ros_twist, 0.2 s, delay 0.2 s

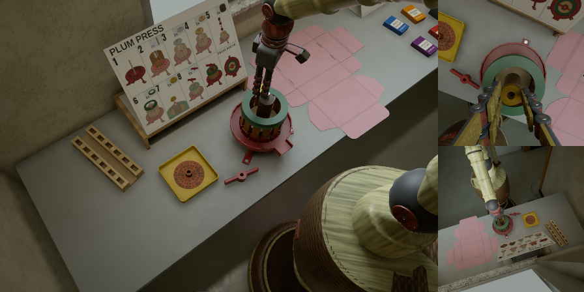R 386 -323 1054, 0 1 -100, -26 -97 0, 31. Base. Camera 399 301 1831, 8 -46 -88, -98 -21 2

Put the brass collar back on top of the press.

twist: {linear: {x: -0.016, y: 0.002, z: -0.030}, angular: {x: 0.00, y: 0.00, z: 0.00}}
gripper: {position: 0.021}
cmd_vel: {linear: {x: 0.000, y: 0.000}, angular: {z: 0.00}}
